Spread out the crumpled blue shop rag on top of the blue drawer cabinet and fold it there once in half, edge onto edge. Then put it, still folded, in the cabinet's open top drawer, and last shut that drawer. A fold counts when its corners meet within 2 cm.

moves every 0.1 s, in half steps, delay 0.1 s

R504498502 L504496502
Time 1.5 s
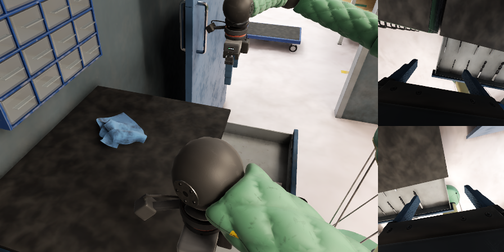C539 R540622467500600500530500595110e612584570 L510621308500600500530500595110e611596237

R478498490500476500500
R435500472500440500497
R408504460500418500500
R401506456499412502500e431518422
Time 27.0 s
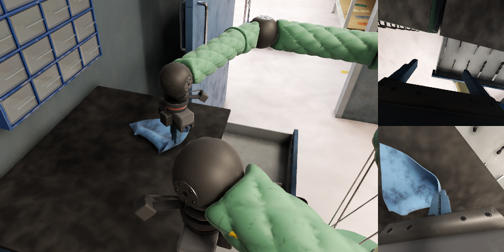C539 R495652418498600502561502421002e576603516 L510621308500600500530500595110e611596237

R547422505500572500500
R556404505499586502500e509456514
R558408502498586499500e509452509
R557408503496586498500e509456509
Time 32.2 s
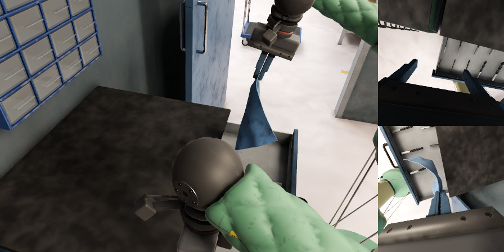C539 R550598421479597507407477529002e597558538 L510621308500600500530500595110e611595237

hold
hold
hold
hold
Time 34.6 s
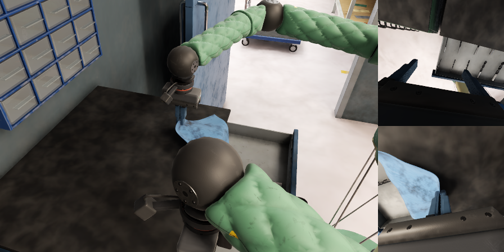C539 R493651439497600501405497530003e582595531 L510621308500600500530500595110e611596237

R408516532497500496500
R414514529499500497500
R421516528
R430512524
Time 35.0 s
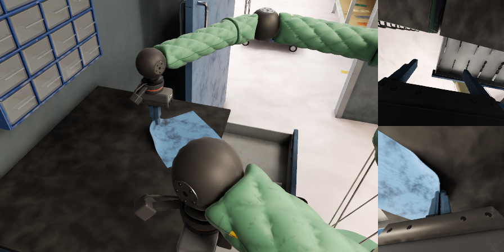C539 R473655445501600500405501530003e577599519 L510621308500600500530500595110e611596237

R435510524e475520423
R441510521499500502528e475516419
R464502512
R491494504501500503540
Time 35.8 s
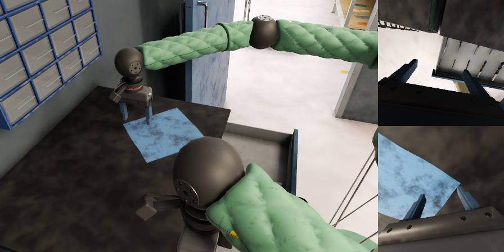C539 R461655449500600500404500530086e574600509 L510621308500600500530500595110e611596237

R516430500500492500500
R529426502500484500500e501470494
R548420503499472502500e508462518
R563416502500464500500
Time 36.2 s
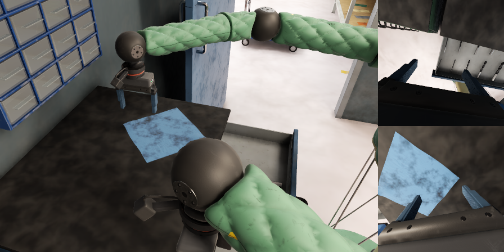C539 R466639449500600500402500518100e577591515 L510621308500600500530500595110e611596237

R566416504500462500500
R567414502500460500500
R565420501501462498500e515468519
R559426500499464497500e513470514
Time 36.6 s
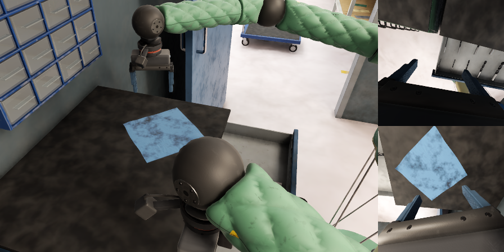C539 R480622449499600500401499489100e582582525 L510621308500600500530500595110e611596237

R540450501498476499500
R520476501500490500500
hold
R504498502
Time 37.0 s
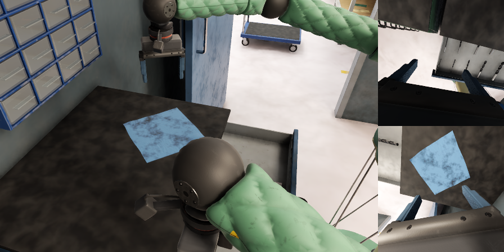C539 R485616449500600500402500478100e584579528 L510621308500600500530500595110e611595237

hold
hold
R503540490500490500497
R500584479500480500493
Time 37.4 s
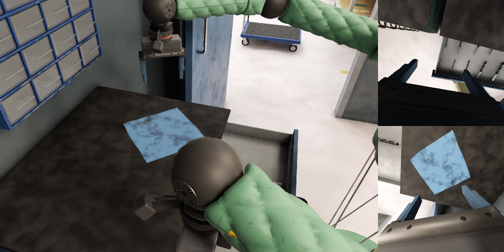C539 R485619449500600500403500476100e584581528 L510621308500600500530500595110e611596237

R495604475498476499500e477562474
R494604477500476500497e480558474
R496602478499476502500e480560474
R499600477499478502500e479566471
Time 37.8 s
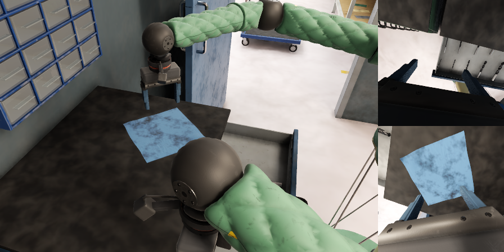C539 R483642443500600500409500459090e581593526 L510622308500600500530500595110e611596237

R501596485500484500500e483560473
R504586493500492500500e485554476
R503560499e490540481
R506532501499504502500
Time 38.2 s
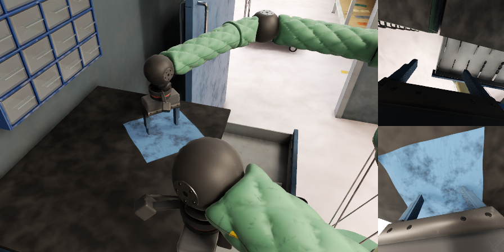C539 R483661441500600500412500452090e579603525 L510621308500600500530500595110e611596237

R525508495499524502500
R549502490500544500500
R557502487500554500500
R559502486500558500500e505506512
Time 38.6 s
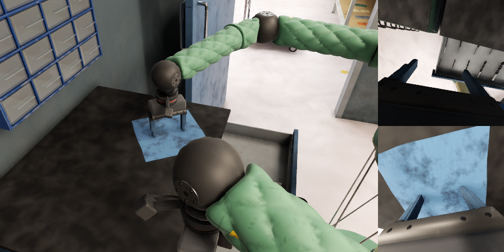C539 R491662439500600500403500477090e581603529 L510621308500600500530500595110e611596237

R558502488498556499500e505502512
R559502486498556499500e502504508
R561502487500558500500e504502509
R557500487500554500500
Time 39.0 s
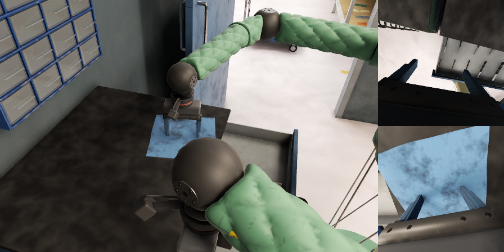C539 R503662436499600500402499519090e584601535 L510621308500600500530500595110e611595237

R536492492500534500500
R516476500500512500503
R517446507502500505500
R527422510504498514503
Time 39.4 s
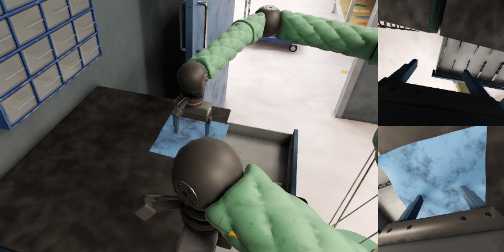C539 R508657435498600501406498533093e585599537 L510622308500600500530500595110e611596237

R535410512506496519500e515442515
R535410512506496519504
R530412512505498516500
R527424510506498514500
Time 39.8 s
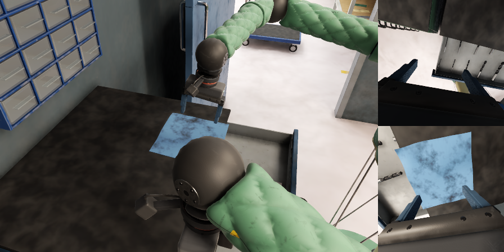C539 R515638437484599505406484531101e590586543 L510621308500600500530500595110e611596237

R516450508504498509500
R509476505
hold
hold
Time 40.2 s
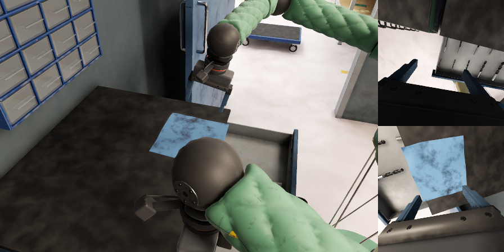C539 R517632438480598506407479529101e592582544 L510621308500600500530500595110e611595237

hold
hold
R523518469507500522486
R541538436512500541473
R550546420516500547500e471486444
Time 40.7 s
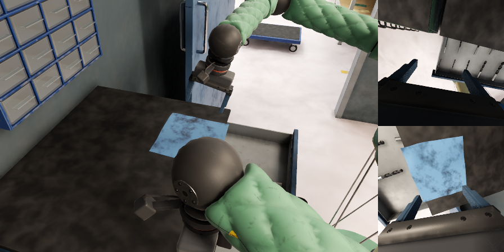C539 R519635434471595509409469529101e591581541 L510621308500600500530500595110e611596237

R547544421516500547462e465484429
R547544421516498547500
R548544423514500546487
R546546427513500548500
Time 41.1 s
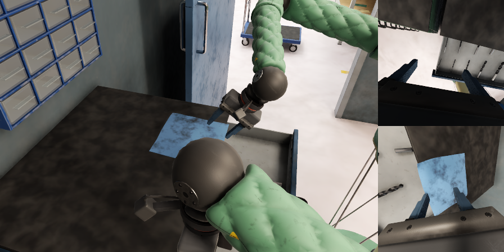C539 R529645416440577520426436523050e583577525 L510621308500600500530500595110e611595237

R537550436514500546500
R508564464510500528500e467528417
R477570492e480542462
R454546514e491538500
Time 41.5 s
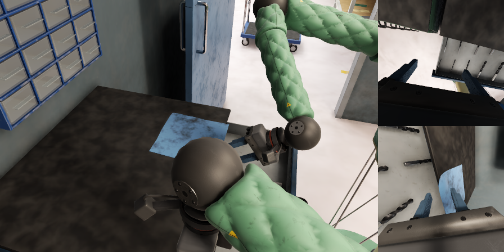C539 R533658405422557525446418517047e577581509 L510622308500600500530500595110e610595237

R453518520498500499477e497520505
R470498513e500506504
R488488505500500500460e498504495
hold
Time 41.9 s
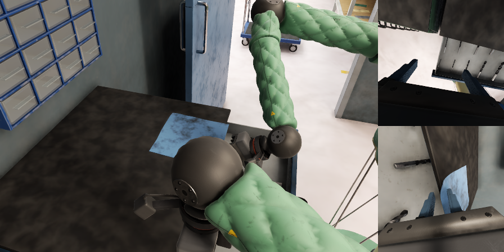C539 R525662408422558525445418518013e577583511 L510621308500600500530500595110e611595237

R503492499
R504500500
hold
hold
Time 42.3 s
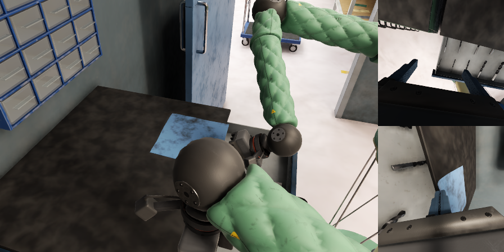C539 R524660408421556525446417517002e577582511 L510621308500600500530500595110e611595237

R504502502
hold
hold
R501502503493500476500
R500500504486498454500
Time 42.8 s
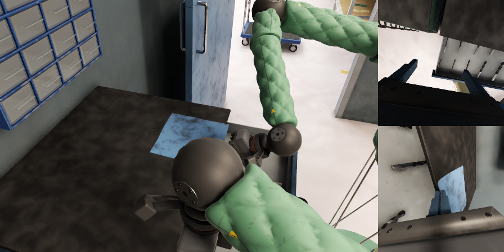C539 R524660407423558525445419517002e578582512 L510621308500600500530500595110e610595237

R499498506482498445500
R498498504480500444500e505532530
R498496504481500442500
R497490505483500443500
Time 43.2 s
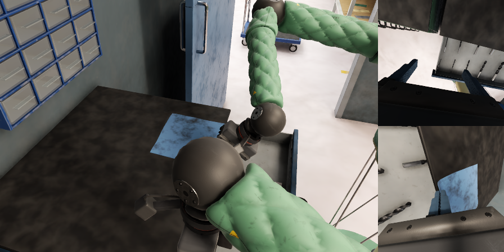C539 R523659408451586515418448526002e580587521 L510621308500600500530500595110e610596237

R491482509483500443500
R485472510482500445500
R479462514481500447500
R473460517483500448500
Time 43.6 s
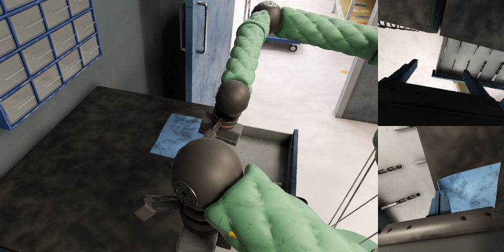C539 R520655410490599503405490530002e579596523 L510621308500600500530500595110e611596237

R466460521483500448500e483536464
R461460522483500450500e479532450
R448458529485500456500e480524444
R442466532489500462500
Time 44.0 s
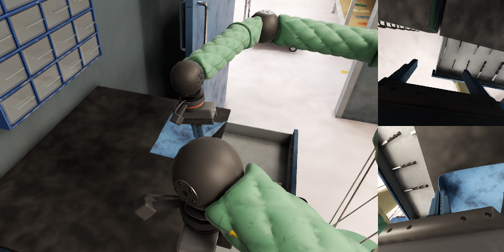C539 R511646414529595491409530528002e576601516 L510621308500600500530500595110e611596237

R437472532491500470500
R434480530493500478500e478488414
R429490530497500489500e482476411
R433494528e484488412
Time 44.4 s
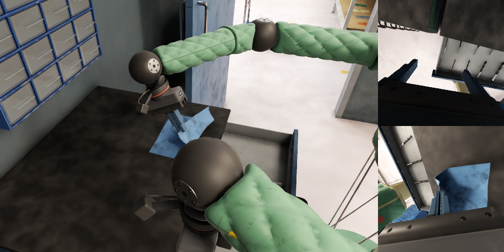C539 R496642421548586485418550526002e573599503 L510621308500600500530500595110e611596237

R458500519
R484498509
hold
R504498502
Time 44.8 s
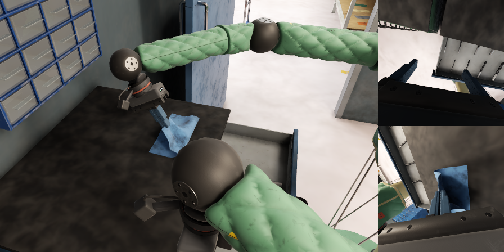C539 R488642424548586485417550526002e572598498 L510621308500600500530500595110e611596237

hold
hold
hold
hold
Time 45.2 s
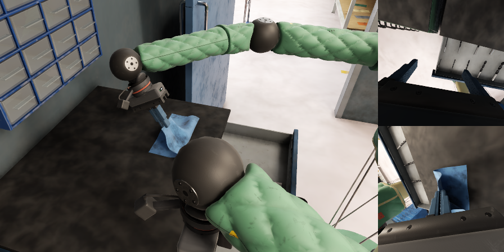C539 R488642424548587485417550526002e572599498 L510621308500600500530500595110e611596237

hold
R470514509500498500500
R441532514498496499500
R443546508499494502500
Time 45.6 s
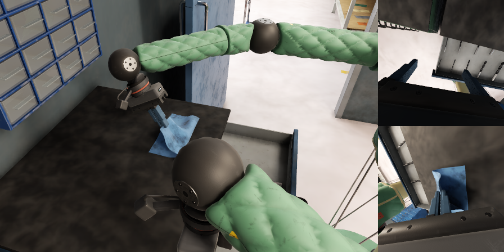C539 R483644425548586485417550525002e570601487 L510621308500600500530500595110e611596237

R459552505 L503498499
R487552500502496505500
R511548492502498508512 L505494503
R517528498
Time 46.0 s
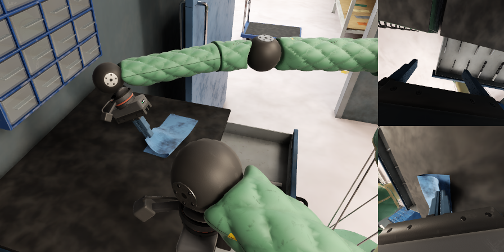C539 R475655424547587487415549522002e570606480 L510622307500600500530500595110e611596237

R511506501499500502506 L503494506
R503490499500500500500
R498484499 L501498498
R494472503 L504498497
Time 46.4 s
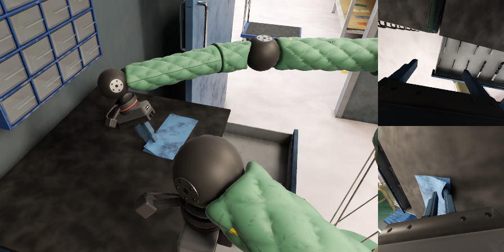C539 R476657424545588487415547522016e569606478 L510621308500600500530500595110e611596237

R493462510500500500520
R504466514502500505500
R518474517503500511500e500482525
R524478524502500513500e501478544
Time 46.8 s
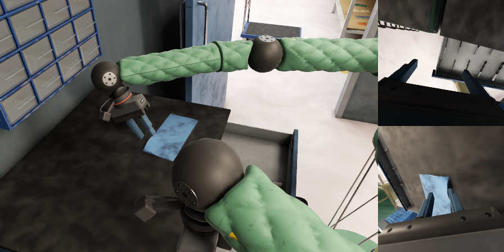C539 R474651425543589488414545523036e570602482 L510622308500600500530500595110e611595237

R524478519503500511500e503486529 L504494502
R524480515503502511500 L503498499
R527472517503502515520
R540460531505500521500
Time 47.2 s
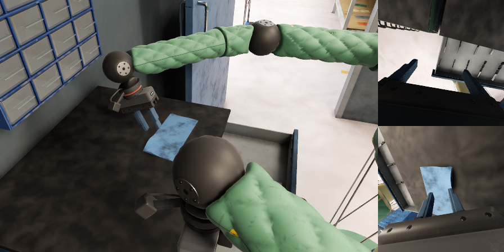C539 R478646429535593490410536524036e572596498 L510621308500600500530500595110e611596237

R552448543508500527537
R556442548509500530500e534452593
R557440546508500532520e538448586
R553444542507500529500e537456572
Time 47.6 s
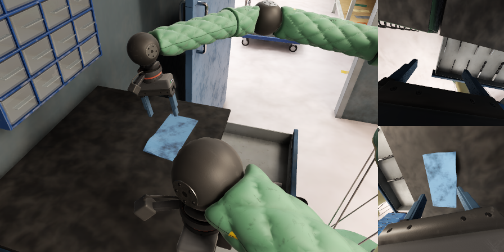C539 R488636437514599496405515526085e581584523 L510621308500600500530500595110e611596237

R543454534506500523500e529468552 L501498498
R525472520502500513500
R511490508503500504500
hold
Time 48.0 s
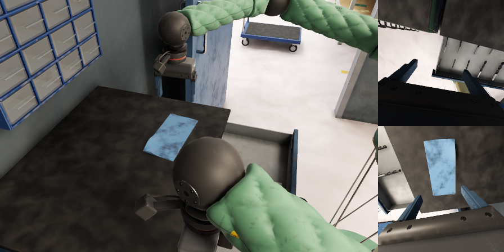C539 R495628443500600500403500526096e586578532 L510621308500600500530500595110e611596237

R504496500500500500500 L504496502
R504496502
hold
R501510498500486500491
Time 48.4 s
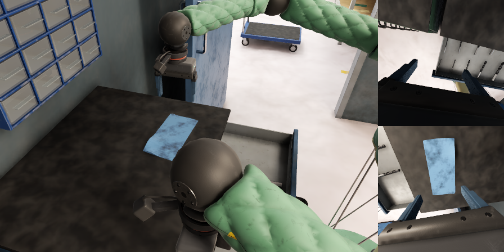C539 R495628443500600500403500526096e587578533 L510621308500600500530500595110e611596237

R493550487500454500500 L504496502
R484584478500428500482e471564466
R479598475500416500500e469570461
R483596477500426500500e474566464
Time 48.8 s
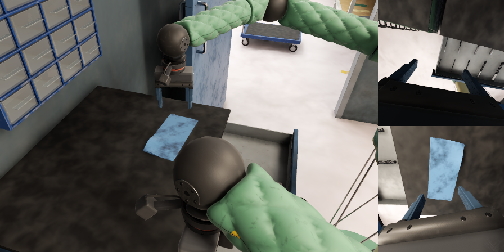C539 R493641440500600500401500487078e583588529 L510621308500600500530500595110e611596237

R493590487500454500500e479558471
R500578496499476502500e485552481
R503548499
R511524506499512502500
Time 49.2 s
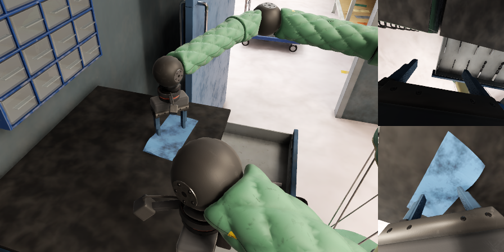C539 R490660437500600500410500457078e581597527 L510621308500600500530500595110e611596237

R526506514500546500500
R541504524501572498497e509504521
R547504527501582498496e512498524
R547504527501584498508e514496525
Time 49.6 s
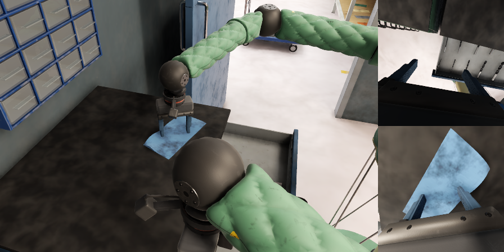C539 R496661440499600500400499493078e584596534 L510621308500600500530500595110e611596237

R548502525499584497500e514498525
R547502527499582497500e514500525
R547504527499582497500e515498526
R549504526499586497500
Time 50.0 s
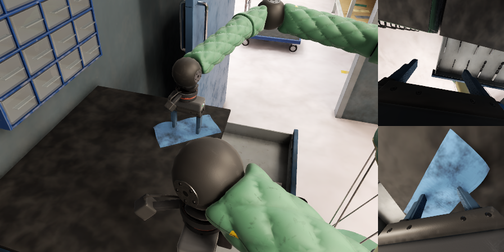C539 R505661445499600500414499551076e589593543 L510621308500600500530500595110e611596237

R549504526499586497500
R541498522499570497500
R523488512499538497500
R515470506502504501508e500482496
